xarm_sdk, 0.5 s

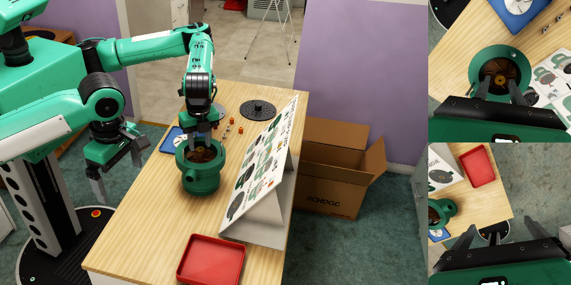R 585 -218 319, 1 0 -100, 0 -100 0, 110. L 592 125 170, 0 1 -100, 66 75 1, 42. Base. Camera 1014 -631 873, -34 70 -63, 90 45 1
right.set_servo_cartesian([585.0, -217.9, 319.2, -179.8, -0.3, 0.0])
right.set_gripper_position(850)
left.set_servo_cartesian([592.2, 125.1, 169.7, 179.6, -0.2, 138.9])
left.set_gripper_position(327)
base.move(0.0, 0.0, 0.0)

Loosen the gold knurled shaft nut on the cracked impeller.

right.set_servo_cartesian([585.2, -217.9, 319.1, -179.8, -0.3, 0.0])
left.set_servo_cartesian([593.3, 124.9, 153.3, 180.0, -0.4, 138.9])
